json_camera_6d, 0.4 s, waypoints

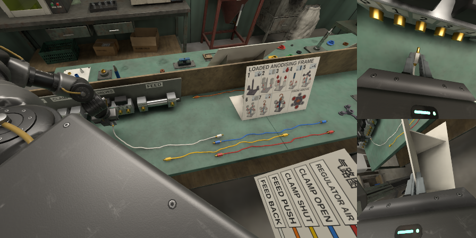R 467 272 319, -48 13 86, 86 22 45, 3. L -350 22 809, -5 38 93, 98 -17 12, 15. Base. Head 33 55. Camera 737, 0 -57 -82
{"right": {"position": [0.467, 0.272, 0.319], "rotation": [0.133, -0.965, 0.225, 0.865, 0.224, 0.450], "gripper": 0.003}, "left": {"position": [-0.350, 0.022, 0.809], "rotation": [-0.202, -0.911, 0.361, 0.978, -0.170, 0.117], "gripper": 0.015}, "base": [0.000, 0.000, 0.000], "head": [0.574, 0.961]}

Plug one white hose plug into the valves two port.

{"right": {"position": [0.466, 0.272, 0.318], "rotation": [0.135, -0.965, 0.225, 0.862, 0.226, 0.453], "gripper": 0.000}, "left": {"position": [-0.362, -0.001, 0.825], "rotation": [-0.202, -0.910, 0.362, 0.978, -0.170, 0.117], "gripper": 0.000}, "base": [0.000, 0.000, 0.000], "head": [0.573, 0.961]}
